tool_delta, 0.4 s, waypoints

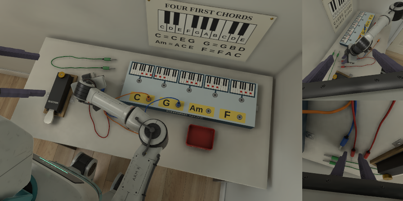R -295 966 441, -14 83 54, -97 0 -25, 36. L -382 657 323, 71 67 20, 31 -5 -95, 128. Base. Camera 994, -3 94 33, 100 3 0

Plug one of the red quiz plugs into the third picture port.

R508500511500500500500 L500500500 B500500500
